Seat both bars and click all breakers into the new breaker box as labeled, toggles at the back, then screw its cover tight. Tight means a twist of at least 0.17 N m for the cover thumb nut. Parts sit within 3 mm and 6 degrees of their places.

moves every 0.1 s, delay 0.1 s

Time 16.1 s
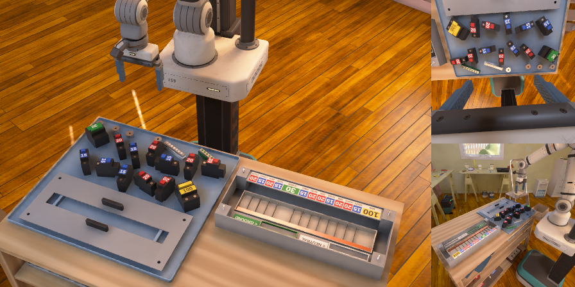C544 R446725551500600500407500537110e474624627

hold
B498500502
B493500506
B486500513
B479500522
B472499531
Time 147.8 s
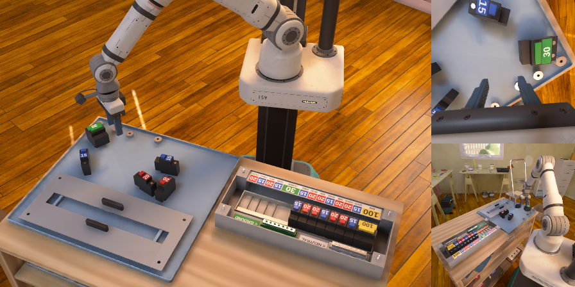C544 R414778565501600500445501583052e480660591

R463505521500499500500
R477507513
R489509506
R497506502500500501500
hold
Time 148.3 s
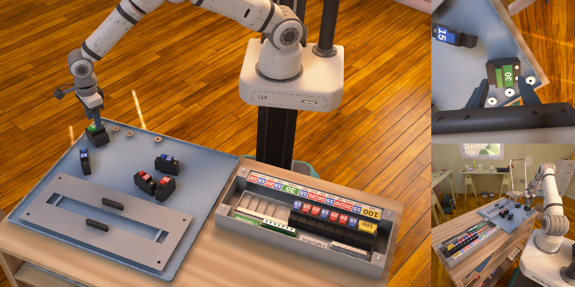C544 R398781574501600500442501582052e471671596

hold
R500499500
hold
hold
R500507500
R500513500
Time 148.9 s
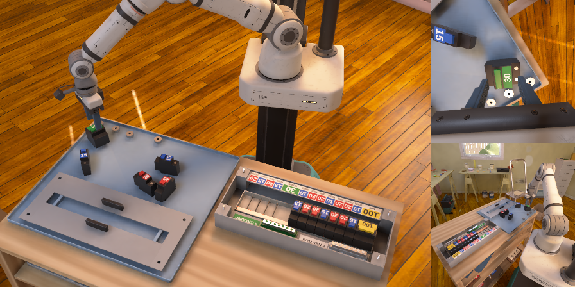C544 R398782575500600500442500581052e470671596

R500517500
R500515500
R500512500
R500507500500500500460
R500503500500500500460
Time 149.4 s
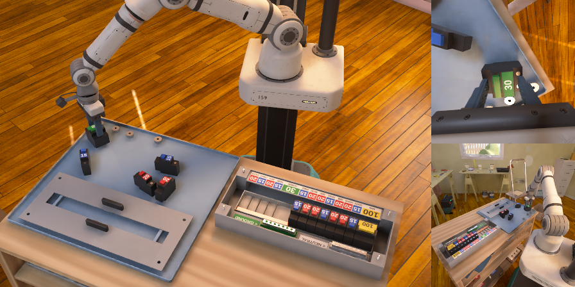C544 R397789575500600500442500582052e468675595

R500501500500500500460
R500500500500500500460
R500499500500500500460
hold
R501498500
R501491500
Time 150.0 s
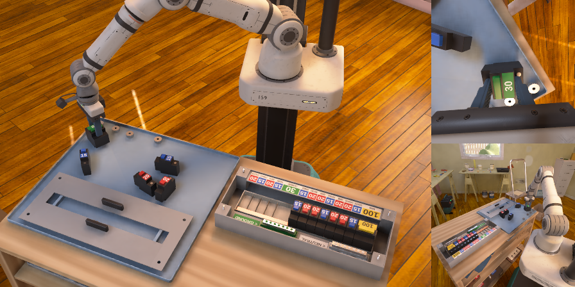C544 R398790575500600500442500581039e468675595

R503481498
R511467493500501500500
R521458487500502500500
R533458480500504500500
R543466475500507500500
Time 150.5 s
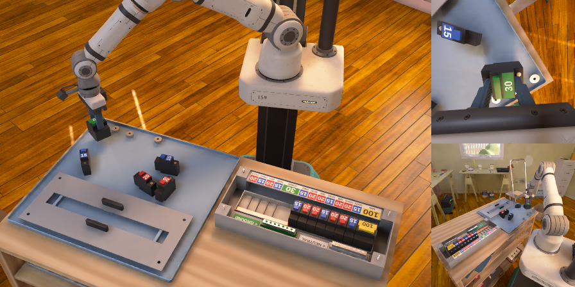C544 R404776571500600500444500583039e477662594

R550477470500510500500
R553484468500512500500
R555491468500513499500
R555494468500513499500
R555498468500513499500
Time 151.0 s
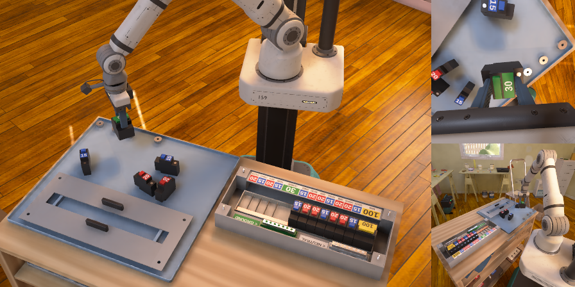C544 R427767557500600500459500591039e491650589

R555500467500513500500
R555503467500513500500
R555503467499513500500
R555504468499513499500
R555504468500513499500
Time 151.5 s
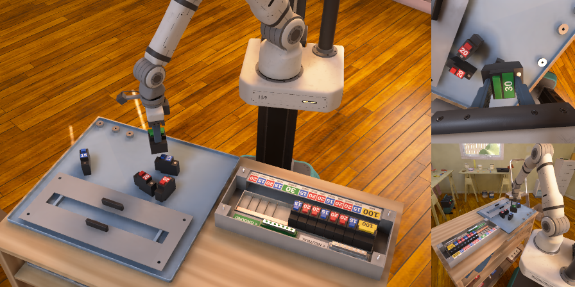C544 R456768541500600500481500598039e506643581

R555504467500513499500
R554504467500512500500
R555504468500512500500
R555504467499513500500
R555504467499513500500
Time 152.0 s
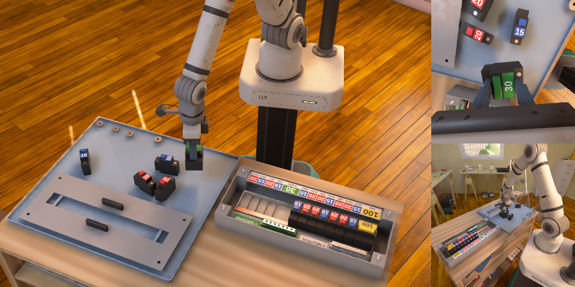C544 R485770524500600501504499600039e519641572

R555504467500513499500
R555504467500513499500
R554504466500513500500
R555504467500511500500
R555504467499510500500
